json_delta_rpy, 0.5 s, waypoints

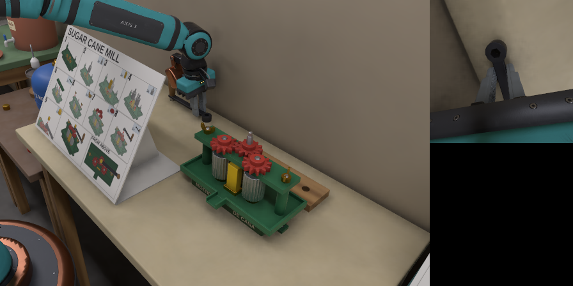R 745 -69 21, 13 2 -99, -98 -12 -13, 19. Base. Camera 172 -875 591, 51 64 -57, 80 -60 4

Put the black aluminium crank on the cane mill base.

{"arm": {"position": {"x": -10.4, "y": -13.5, "z": 40.4}, "rotation": {"roll": -0.1, "pitch": 0.2, "yaw": -7.1}, "grip": 0.00}, "base": {"forward": -0.2, "left": -0.2, "turn_left": 0.0}}
